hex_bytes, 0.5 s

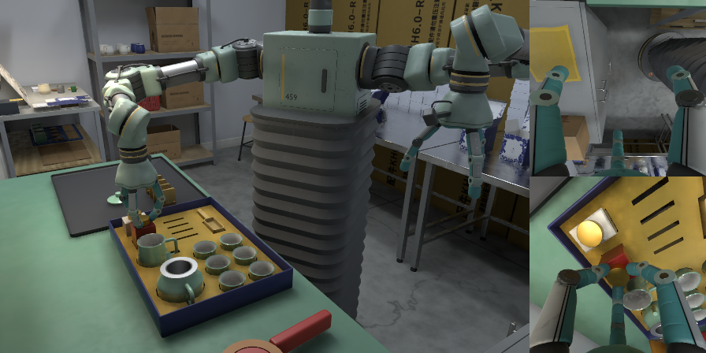R -292 464 876, 0 100 1, 87 0 -50, 28, tips 0 -21 147, 19 11 147, -19 11 146. L 344 276 702, 0 100 0, -88 0 47, 142, tips 0 82 147, 71 -41 147, -71 -41 147. Base. Camera 1456, 0 38 93, 100 0 0

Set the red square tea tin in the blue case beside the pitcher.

8017FE88E800800800E84800800800800800800800800800800800800800800800000800800800800800800800800800800800800
